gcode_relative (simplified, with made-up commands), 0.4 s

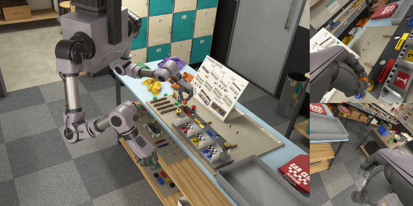R 481 -330 324, 0 0 -100, 100 0 0, 43, tips 15 18 124, 23 76 125, 5 76 125, -11 40 65, -27 38 59. L 350 348 201, 3 -5 -100, -87 -49 0, 7, tips 15 -35 124, 21 -56 126, 5 -58 124, -12 -43 56, -28 -40 51. Base. Camera 907 -1070 1203, -39 73 -57, 87 50 4

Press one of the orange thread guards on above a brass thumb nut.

T1 G91 G1 X0.0 Y0.0 Z0.0 A0.0 B0.0 C0.0 S42.3
T2 G91 G1 X-0.5 Y1.0 Z-6.8 A0.0 B0.0 C0.0 S0.0
